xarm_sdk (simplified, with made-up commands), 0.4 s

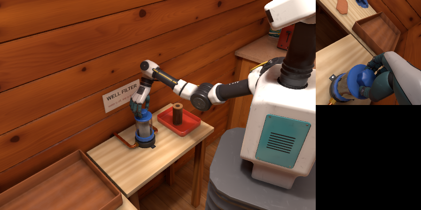R 572 -250 200, 0 0 -100, 17 99 0, 38, tips 16 21 124, 22 73 126, 4 73 125, -13 66 121, -28 68 109. Base. Camera 59 612 956, 36 -73 -58, -91 -42 -4
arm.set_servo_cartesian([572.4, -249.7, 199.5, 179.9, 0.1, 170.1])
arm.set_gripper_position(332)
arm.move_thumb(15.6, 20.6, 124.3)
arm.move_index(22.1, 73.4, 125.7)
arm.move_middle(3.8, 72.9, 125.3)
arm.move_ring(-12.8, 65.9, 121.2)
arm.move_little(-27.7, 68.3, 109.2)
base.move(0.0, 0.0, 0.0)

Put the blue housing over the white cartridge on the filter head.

arm.set_servo_cartesian([572.7, -248.9, 197.6, 180.1, 0.0, 121.3])
arm.set_gripper_position(199)
arm.move_thumb(18.0, 51.6, 115.1)
arm.move_index(20.3, 53.8, 120.2)
arm.move_middle(3.9, 61.1, 121.5)
arm.move_little(-27.7, 68.1, 109.1)
base.move(0.1, 0.0, 0.0)
